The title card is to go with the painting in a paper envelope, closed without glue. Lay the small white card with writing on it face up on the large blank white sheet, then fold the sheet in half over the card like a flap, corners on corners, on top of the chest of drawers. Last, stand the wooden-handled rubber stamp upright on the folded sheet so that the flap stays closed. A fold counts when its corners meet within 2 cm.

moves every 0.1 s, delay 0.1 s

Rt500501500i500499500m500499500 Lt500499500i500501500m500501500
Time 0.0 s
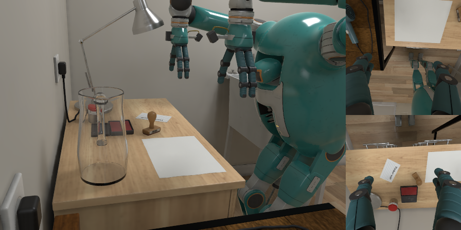C518 R507544508501600500527500404126t500425646i512574647m488574647e513495582 L540537433500600500473500596126t500575645i512426647m488426647e604485394

R500501506501494502500t500509500i500491500m500491500 L496503507500501500500t500491500i500509500m500509500
R499504514501485505500t500512500i500488500m500488500 L489507519500503500500t500488500i500512500m500512500
R498506521502479507500t500511500i500489500m500489500 L482511530500505500500t500489500i500511500m500511500
R497507525502476509500t500508499i500490499m500490499 L478513538500507500500t500492500i500511500m500511500
R498507525502474509500t500507500i500489500m500489500 L476515542500507500500t500493500i500511500m500511500
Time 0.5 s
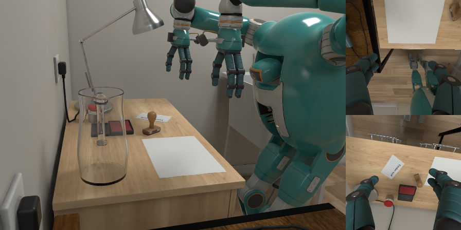C518 R506546516490600501553506415104t500439646i512560647m488560647e514495590 L533541445500600500480500598105t500562646i512440647m488440647e592486398

R499507525502474509500t500506500i500489500m500489500 L475515543500507500500t500494500i500511500m500511500e458504523
R498507526502474509500t500506500i500490500m500490500 L474516543500507500500t500494500i500510500m500510500e459502527
R497507526503474509500t500507500i500496500m500496500 L475515543500508501500t500494500i500504500m500504500e461506529
R498507526503474509500t500508500i500496500m500496500 L475515544500508501500t500493500i500504500m500504500e463507531
R498507525502474509500t500499500i500497500m500497500 L475515542500507501500t500499500i500501500m500501500
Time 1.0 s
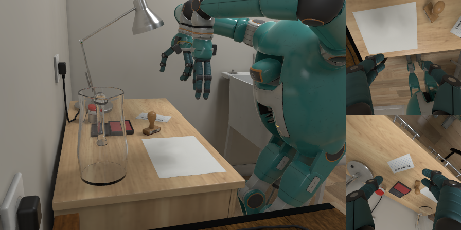C518 R504549529476597497582519446084t500447646i512548647m488548647e516496604 L520549466500600500492500600085t500553646i512452647m488452647e574488409

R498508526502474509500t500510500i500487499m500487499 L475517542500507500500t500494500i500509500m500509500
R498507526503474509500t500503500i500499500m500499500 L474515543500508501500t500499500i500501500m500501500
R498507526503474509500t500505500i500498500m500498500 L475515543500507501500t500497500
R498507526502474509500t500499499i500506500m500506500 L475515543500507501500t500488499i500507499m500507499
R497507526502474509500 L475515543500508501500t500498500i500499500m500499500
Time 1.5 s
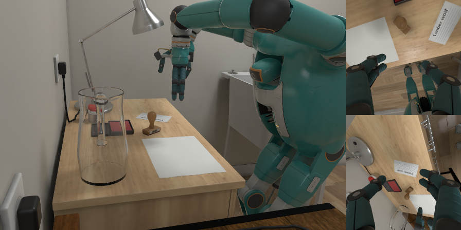C518 R503553542464592484593535491072t500454646i512542647m488542647e525498624 L506558489500600500505500600077t500549646i512455647m488455647e555494429

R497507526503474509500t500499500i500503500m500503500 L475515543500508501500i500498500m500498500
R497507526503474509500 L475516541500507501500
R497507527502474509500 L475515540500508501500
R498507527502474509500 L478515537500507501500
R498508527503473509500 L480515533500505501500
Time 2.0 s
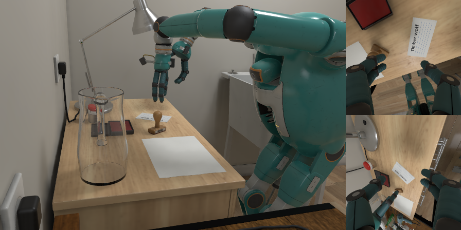C518 R500557558460585467576551540076t500453646i512546647m488546647e548494647 L491567513501600500521500598076t500547646i512454647m488454647e544503460

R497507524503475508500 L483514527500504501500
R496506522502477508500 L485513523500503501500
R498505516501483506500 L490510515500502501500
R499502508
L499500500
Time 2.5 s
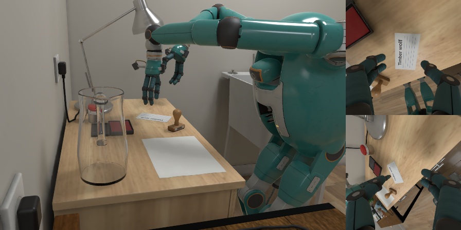C518 R499560567463582456553558563076t500453646i512546647m488546647e559490653 L485573523501600500526500597076t500547646i512454647m488454647e544508477

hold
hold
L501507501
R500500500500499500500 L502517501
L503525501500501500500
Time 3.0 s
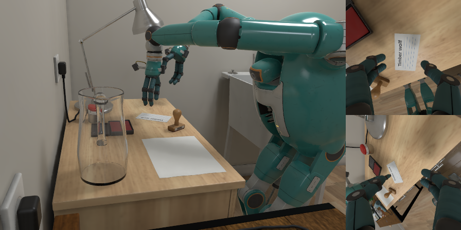C518 R499560567464582455552557563076t500453646i512546647m488546647e560490653 L486576523500600500525500597076t500547646i512454647m488454647e544510477

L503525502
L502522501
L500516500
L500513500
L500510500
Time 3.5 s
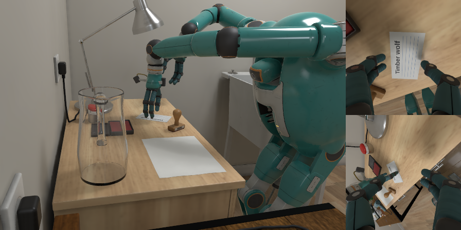C518 R499560567464582455552557563076t500453646i512546647m488546647e560490653 L487586524500600500526500597076t500547646i512454647m488454647e544515477

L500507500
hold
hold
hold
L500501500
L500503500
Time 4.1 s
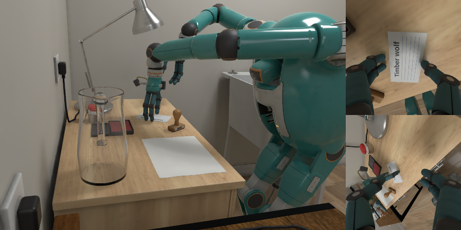C518 R499560567464582455552557563076t500453646i512546647m488546647e560490653 L487589524500600500526500597076t500547646i512454647m488454647e544517478

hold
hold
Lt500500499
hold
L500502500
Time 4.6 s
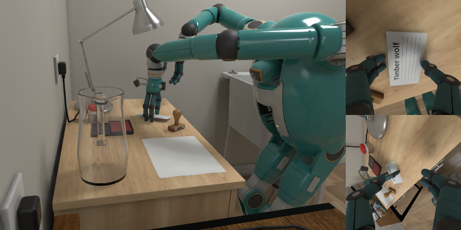C518 R499560567464582455552557563076t500453646i512546647m488546647e560490653 L487590524500600500526500597076t500547645i512454647m488454647e544518478

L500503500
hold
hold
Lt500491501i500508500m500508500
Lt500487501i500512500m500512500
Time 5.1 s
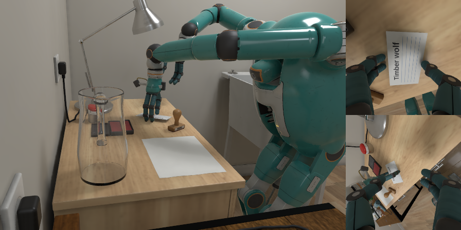C518 R499560567464582455552557563076t500453646i512546647m488546647e560490653 L487590524500600500526500597075t500547645i512455647m488454647e544518478

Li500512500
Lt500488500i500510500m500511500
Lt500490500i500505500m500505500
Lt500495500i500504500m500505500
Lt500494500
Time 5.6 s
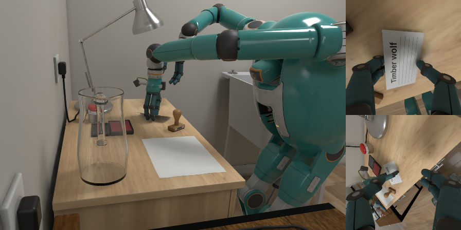C518 R499560567464582455552557563076t500453646i512546647m488546647e560490653 L487589524500600501526499596052t500537646i512468647m488467647e544518478

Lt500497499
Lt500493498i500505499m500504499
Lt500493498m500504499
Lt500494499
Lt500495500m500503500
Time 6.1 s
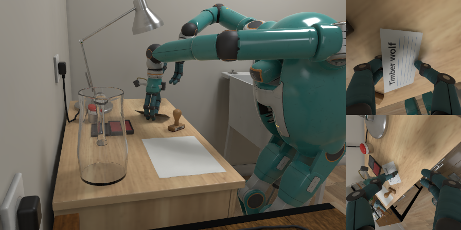C518 R499560567464582455552557563076t500453646i512546647m488546647e560490653 L487590524500600500526500597043t500532644i512472646m488471646e544518478

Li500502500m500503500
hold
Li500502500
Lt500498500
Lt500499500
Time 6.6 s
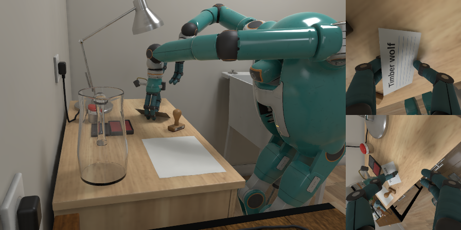C518 R499560567464582455552557563076t500453646i512546647m488546647e560490653 L487590524500600501526499597038t500530645i512475646m488474646e544518478

hold
Lt500500501i500499501m500500501
Lm500499501
hold
Lm500499500
Lt500499500
Lt500501500i500498500m500498500
L500502499t500509501i500489501m500489501
L500500499t500518501i500479501m500480501
L500499499t500520500i500477500m500478500
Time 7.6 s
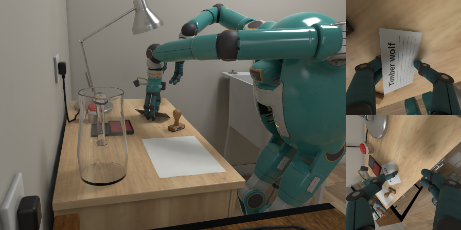C518 R499560567464582455552557563076t500453646i512546647m488546647e560490653 L487589524500600500526500597046t500533645i512470647m488469647e544518478

L499500499t500518499i500480499m500481499
L499499498t500509499i500489498m500491499
Lt500503500i500497499m500497500
L500500498t500499500m500501500
L500500498
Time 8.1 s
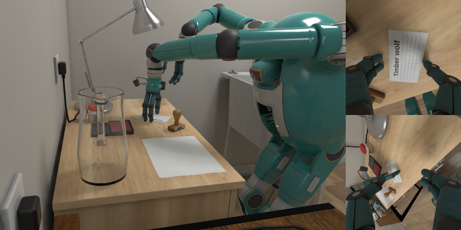C518 R499560567464582455552557563076t500453646i512546647m488546647e560490653 L486589523500600500526500597087t500553645i512449646m488449647e544517477

hold
L499500499
hold
L500501499
L500500499i500501500
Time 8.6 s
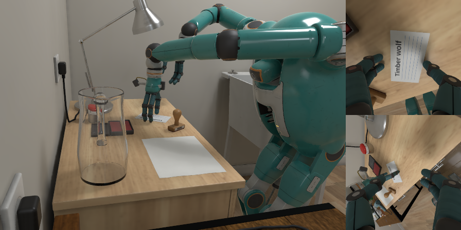C518 R499560567464582455552557563076t500453646i512546647m488546647e560490653 L486589523500600500526500597085t500551645i512449646m488450647e544517477

L500499499
L500497500
L500496500
L500496500
hold
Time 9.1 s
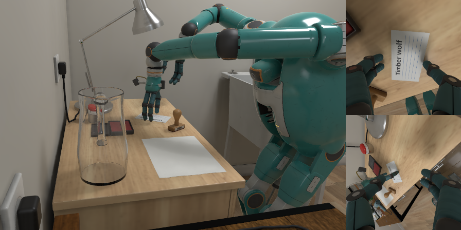C518 R499560567464582455552557563076t500453646i512546647m488546647e560490653 L486587522500600500526500596084t500551645i512450646m488450647e544516476

L500499500
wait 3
L501500503500501500500t500498500i500502500m500501500
L502501505500502500500t500495500i500505500m500504500
L502502506500502500500t500499500i500502500m500501500
L501503504500502500500t500496500i500504500m500504500
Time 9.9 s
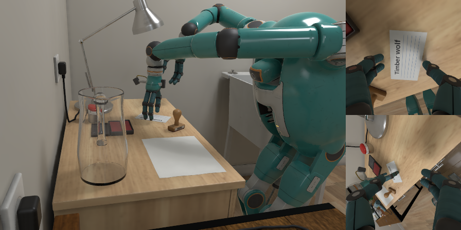C518 R499560567464582455552557563076t500453646i512546647m488546647e560490653 L486587523500600500528500596081t500550645i512451646m488451647e544516477

L501504502t500501500i500501500m500501500
L500505501t500500501i500500501
L500506500t500501500i500499500
L500505500i500499500
hold
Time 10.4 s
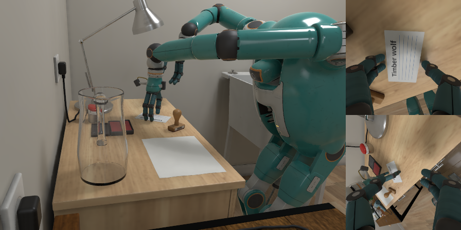C518 R499560567464582455552557563076t500453646i512546647m488546647e560490653 L487590525500600500529500596079t500549645i512453647m488453647e544518478

hold
Lt500496500i500505500m500504500
Lt500488500i500512500m500512500
Li500512500
Lt500489500i500512500m500512500
Lt500499500i500501500m500501500
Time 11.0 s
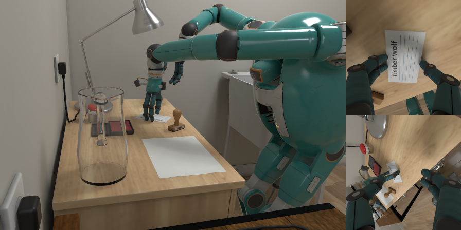C518 R499560567464582455552557563076t500453646i512546647m488546647e560490653 L487589525500600500529500596062t500541645i512462646m488461647e544518478

Lt500496500i500504500m500503500
Lt500495500i500504500m500504500
hold
hold
Lm500502500
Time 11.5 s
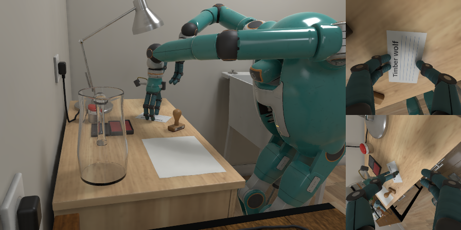C518 R499560567464582455552557563076t500453646i512546647m488546647e560490653 L487589525500600500529500596054t500536645i512466647m488466646e544518478

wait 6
Rt500508500i500492500m500492500 L500496499
Rt500512500i500488500m500488500 L500489499
Rt500511500i500488500m500488500 L501479495500499500500
R501500497t500511500i500488500m500488500 L503473491500498500500
R505501485500501500500t500512500i500488500m500488500 L503468487500496500500
R509503470t500512500i500488500m500488500 L504466485500496499500
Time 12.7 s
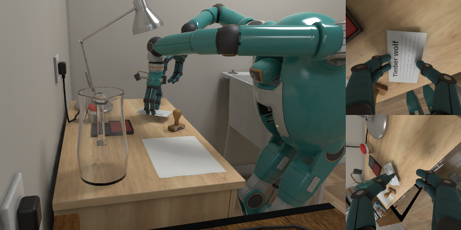C518 R499560566464582456552557563048t500467646i512532647m488532647e558491652 L487580522500600500527500596054t500537645i512466647m488466647e543510471

R513505460500502500500t500513500i500488500m500488500 L504466482500496499500
R515505455t500504500i500498500m500498500e459517480 L505469478500495499500
R515504454500502500500t500510497i500493498m500493498e457517474 L508478469501492500500
R514504453t500504500i500496500m500496500e455520467 L510487459501490500500
R515506453500502500500t500505500i500495500m500495500e456522462 L512497453500488499500e508492453
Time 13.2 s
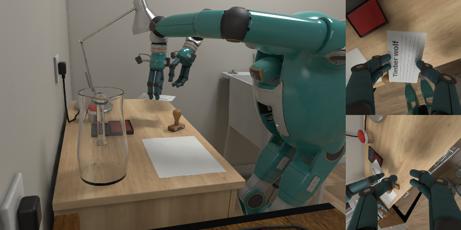C518 R506562546462582457554557562025t500479645i512521646m488521646e542498643 L490564511499600500518500598054t500537645i512466647m488466647e545501459

R515503453i500497501m500497501 L511498451500487499500e512491455
R515504454500502500500t500510497i500493498m500493498 L512500451500488499500
R515505455t500501500i500498500m500498500 L512502451500488499500
R515504454500502500500t500498500 L511500451500488500500
R515504453499502500500 L511501451500487499500
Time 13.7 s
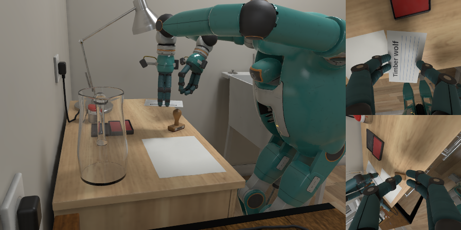C518 R515564521461582458556557561008t500489644i512513646m488513646e521509619 L497563485500600500496500600054t500537645i512466647m488466647e552498434

R515505454 L511504453500487499500
R515506455500501500500 L511509456500488499500
R511509457500502500500 L508520468500492500500
R507511460 L505529481
R502514467 L502535492
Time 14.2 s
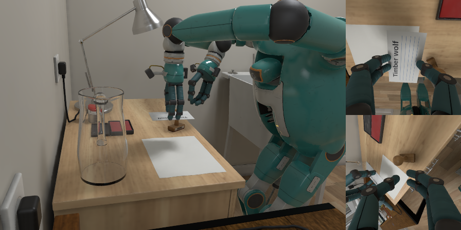C518 R523567497460582459557557558014t500484645i512514646m488514646e512517588 L502568462500600500474499597054t500537645i512466647m488466647e562500417

R498515472 L500536498
R495517475 L500532501
R494519475 L500528501
R494519477 L500520500
R495517481 L500513500e498503502
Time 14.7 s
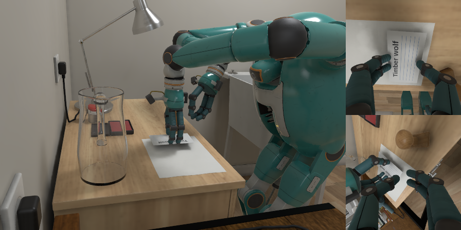C518 R522576481460582459558557558014t500484645i512514646m488514646e513523572 L503585460500600500474500597054t500537645i512466647m488466647e562509417

R497510488
L500501500
hold
hold
R497506498
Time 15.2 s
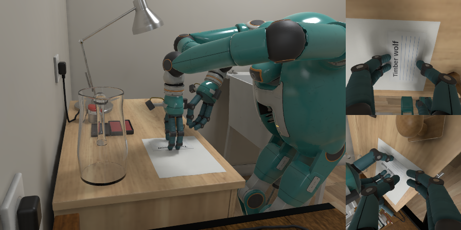C518 R521581475460582459558557558014t500484645i512514646m488514646e514526567 L503589460500600500474500597054t500537645i512466647m488466647e562509417

R495512496 Lt500499500i500500499m500499500
R495514496 Lt500503500i500496500m500496500
R497512497 L500499500t500505500i500494500m500494500
R498510498 L500492500t500506500i500494500m500493500
R499508499 L500484500
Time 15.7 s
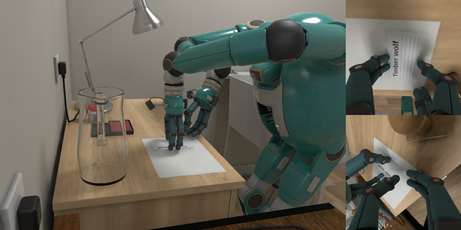C518 R519587474460582459558557558014t500484645i512514646m488514646e515529567 L503588460500600500474500597061t500540645i512462647m488462647e562509417

R499507499 L500479500t500502500m500498500
R500506500 L500481500
R501504500 L499488500
Rm500502501
Ri500503501
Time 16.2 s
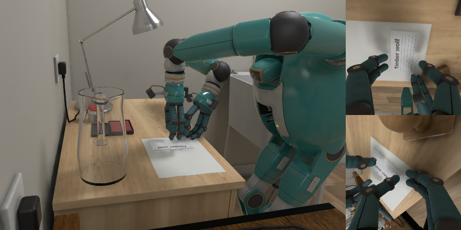C518 R519589473459582459557558558012t500484645i512513646m488512646e516531566 L503580460500600500474500597066t500542645i512459646m488459646e563505416

Rm500504501 L500500500
R500502500i500504501 L501499497501499500500t500496500i500504500m500504500
R500501500i500505502m500505502 L505499483506498503500t500488500i500512500m500512500
R500500500m500505502 L509500467512498507500t500488500i500512500m500512500
Ri500505502m500506502 L513500455516497510500t500488500i500512500m500512500
Ri500505502 L515499450518497511500t500488500i500512500m500512500
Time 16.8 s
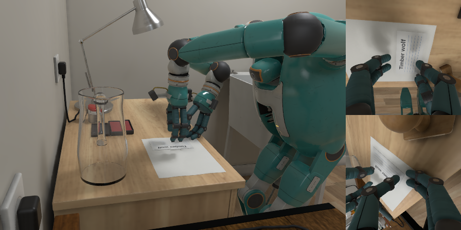C518 R519589473460582459558558558013t500484645i512513646m488513646e516531566 L505580453495599509472490596049t500534646i512468646m488467647e570506408

L516499448519497512500t500497500i500502500m500502500
Ri500505501 L515500449519497512500t500494498i500504499m500504499
Rm500505501 L514500449519496511500t500499500i500501500m500501500
L513500448519496511500t500496499i500503499m500504499
L513500448518497511500t500499501i500502501m500502501
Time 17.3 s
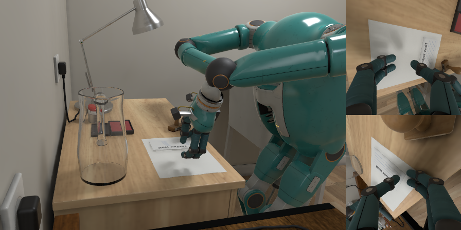C518 R519589473459582459557558558014t500484645i512515647m488515646e516530566 L514579423470585543473449582030t500523645i512477646m488476646e606510389

L514501449518497512500t500499500i500501500m500501500
Rm500504502 L513504454518497512500t500496499i500503499m500503499
R501502499 L510509462517497511500t500499500i500501500m500501500e508521499
R503502492 L506516476510499507500t500497499i500503499m500503499
R505502484 L502522489t500501501i500499501m500500501
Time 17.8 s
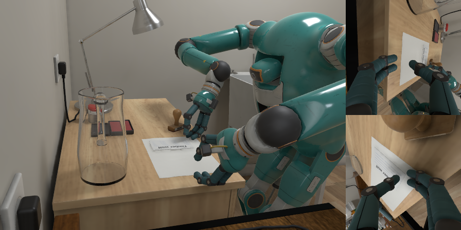C518 R519589473459582459558558558015t500484645i512516647m488515647e516530565 L520581400451560564483422560024t500520645i512479646m488479646e614519388

R506502480 L500525498t500497500i500502500m500502500
R506502479 L500525500t500501500i500499500m500499500
R506502479 L500516501t500501500i500501500m500500501
R506502478 Lt500502501
R506502478i500503501 Li500500501
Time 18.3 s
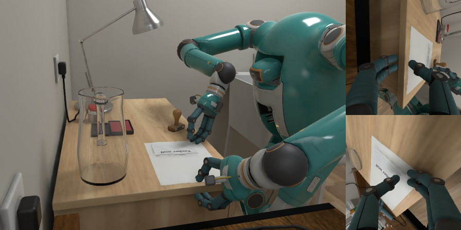C518 R522589463460582459558557558015t500484645i512516647m488515647e518531556 L521591398451558564484421559023t500520645i512480646m488480646e612525389

R506502479
R506502479i500502501 Lm500500499
R506502478
R506502479
R505502480m500504501
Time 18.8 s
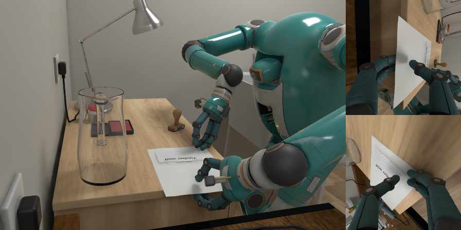C518 R525589452460582459558557558015t500484645i512516647m488515647e523531546 L521591399451559564484421560024t500521646i512480647m488480647e612525389

R503502487
Rm500504501
hold
Ri500502502
Lt500495500i500505500m500503501
